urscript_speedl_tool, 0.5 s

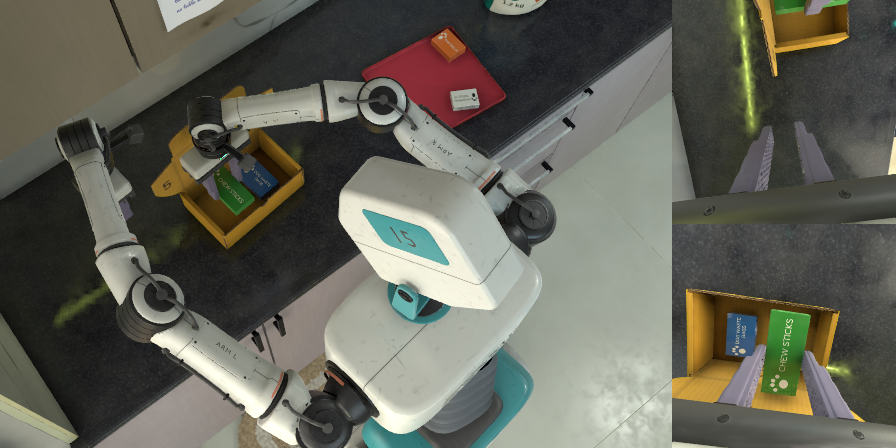R -227 1505 723, 0 100 0, -73 0 -69, 49. L -413 1428 638, -1 100 0, 69 0 -72, 30. Base. Camera 1619, 0 92 39, 100 0 0

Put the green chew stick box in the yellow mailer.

speedl(in_tool([-0.009, 0.000, 0.098, 0.00, 0.00, 0.00]), a=5) # right
rq_move(162) # right
speedl(in_tool([0.000, 0.000, 0.000, 0.00, 0.00, 0.00]), a=5) # left
rq_move(196) # left
set_base([0.000, 0.000, 0.000])
